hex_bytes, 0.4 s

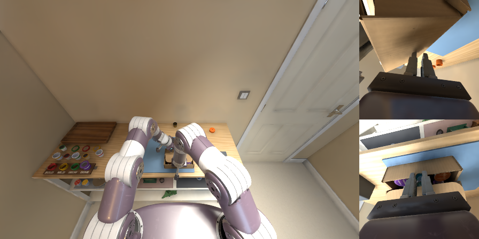R -2 818 407, 0 94 34, -100 0 -2, 18. L -11 781 516, 53 83 16, -27 -1 96, 15. Base. Camera 907, 0 69 73, 100 0 0

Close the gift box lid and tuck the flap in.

7EF80B806800800800CFF80B7F180C800800800D33800800800
